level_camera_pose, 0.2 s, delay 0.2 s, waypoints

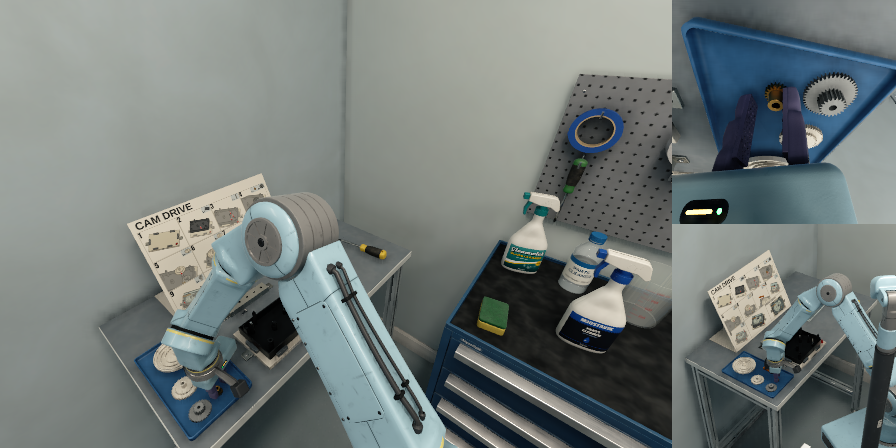R -263 659 367, 0 100 0, -27 0 -96, 25. Base. Camera 682, 0 53 85, 100 0 0
R434665342500600500473500404025 B500500500

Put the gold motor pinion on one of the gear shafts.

R434665342500600500472500404000
